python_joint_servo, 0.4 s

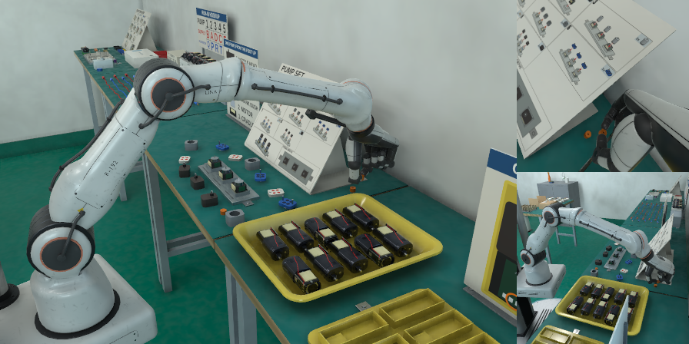R joints 20 34 72 15 52 -61, 786 -168 39, 1 2 -100, 98 20 2, 2, tips 25 50 154, 26 83 156, 9 62 94, -14 59 83, -31 58 76. Torso joints 308. Base. Camera -145 -846 585, 59 69 -42, 76 -65 -2
arm.servo_j([0.356, 0.586, 1.259, 0.262, 0.911, -1.062])
arm.gripper.move(0.002)
arm.move_thumb(0.025, 0.050, 0.154)
arm.move_index(0.026, 0.083, 0.156)
arm.move_middle(0.009, 0.062, 0.094)
arm.move_ring(-0.014, 0.059, 0.083)
arm.move_little(-0.031, 0.058, 0.076)
torso.move(0.308)
base.move(0.000, 0.000, 0.000)

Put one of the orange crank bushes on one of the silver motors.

arm.servo_j([0.375, 0.268, 1.658, 0.342, 0.753, -0.944])
arm.gripper.move(0.000)
arm.move_thumb(0.026, 0.054, 0.153)
arm.move_index(0.027, 0.079, 0.155)
arm.move_middle(0.009, 0.063, 0.091)
arm.move_ring(-0.014, 0.060, 0.082)
arm.move_little(-0.030, 0.059, 0.074)
